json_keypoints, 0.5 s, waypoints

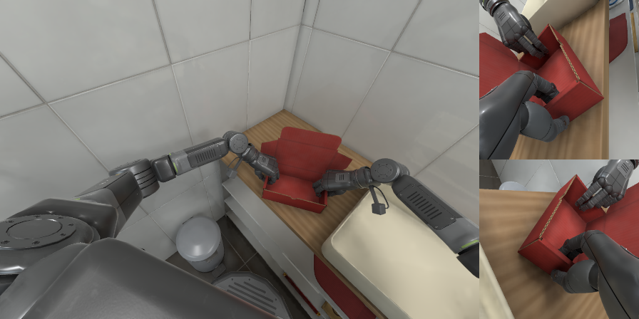R 498 -134 835, 15 -1 -99, -8 100 -2, 5, tips 16 46 123, 23 66 125, 6 66 124, -10 44 57, -22 42 51. L 480 84 833, 15 -9 -98, -7 99 -10, 5, tips 15 -36 123, 23 -56 124, 6 -56 125, -10 -43 56, -22 -42 51. Base. Head 22 50. Camera 65 29 1448, 59 24 -77, 38 -93 0
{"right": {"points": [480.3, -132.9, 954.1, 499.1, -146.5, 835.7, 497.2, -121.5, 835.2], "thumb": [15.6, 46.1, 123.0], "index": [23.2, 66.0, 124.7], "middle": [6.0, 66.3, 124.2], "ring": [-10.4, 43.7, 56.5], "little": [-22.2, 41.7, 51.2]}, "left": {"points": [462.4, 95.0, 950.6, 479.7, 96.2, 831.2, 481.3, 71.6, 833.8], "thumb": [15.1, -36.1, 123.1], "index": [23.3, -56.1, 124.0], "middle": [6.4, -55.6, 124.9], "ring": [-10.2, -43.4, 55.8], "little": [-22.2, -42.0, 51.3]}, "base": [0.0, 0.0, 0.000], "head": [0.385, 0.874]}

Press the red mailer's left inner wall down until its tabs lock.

{"right": {"points": [488.0, -137.5, 952.2, 505.4, -149.0, 833.6, 503.8, -128.6, 833.1], "thumb": [17.0, 60.3, 116.5], "index": [22.7, 60.8, 123.4], "middle": [5.9, 62.3, 122.7], "ring": [-10.4, 43.1, 56.7], "little": [-21.7, 41.7, 51.2]}, "left": {"points": [470.0, 91.7, 949.5, 487.3, 90.3, 830.4, 488.6, 70.4, 832.5], "thumb": [17.0, -49.6, 118.9], "index": [22.6, -52.4, 122.6], "middle": [5.8, -48.5, 121.7], "ring": [-10.3, -43.3, 55.9], "little": [-21.8, -42.1, 51.4]}, "base": [0.0, 0.1, 0.000], "head": [0.387, 0.874]}
